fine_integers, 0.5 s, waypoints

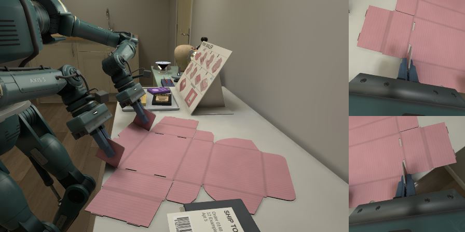R 431 -139 851, 52 -7 -85, -12 -99 0, 2. L 460 89 849, 52 -6 -85, -12 -99 0, 2. Base. Camera 667 -641 1179, -13 91 -39, 99 16 3
43069,-13947,85070,29839,-1765,8411,208,45996,8852,84906,29885,-1746,8376,209,0,0,0

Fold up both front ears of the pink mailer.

45616,-14049,84570,31364,-849,209,33,46755,9175,84706,31521,-509,96,0,-7,-15,2
